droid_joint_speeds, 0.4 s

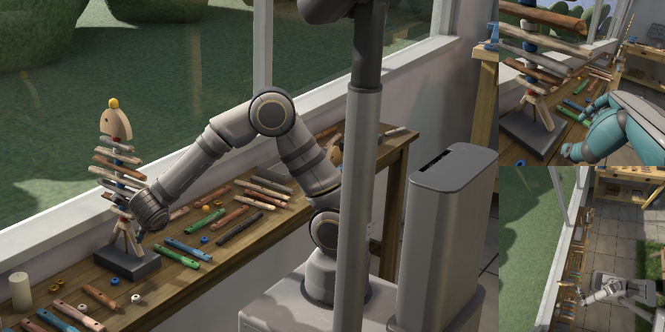R joints -13 27 27 111 111 -67 -5, 488 130 152, 53 4 -85, 9 -100 0, 25, tips 13 14 104, 13 65 105, 6 36 62. Torso joints 517. Base. Camera -548 1040 957, 57 -71 -42, -78 -63 0

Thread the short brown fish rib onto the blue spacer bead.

[-0.41, 0.78, -0.05, -0.77, -0.01, -0.36, 0.25, 0.69, 0.000, 0.000, 0.000, 0.000, 0.000, 0.000, 0.000, 0.000, 0.000, 0.000, 0.000, 0.000, 0.000]
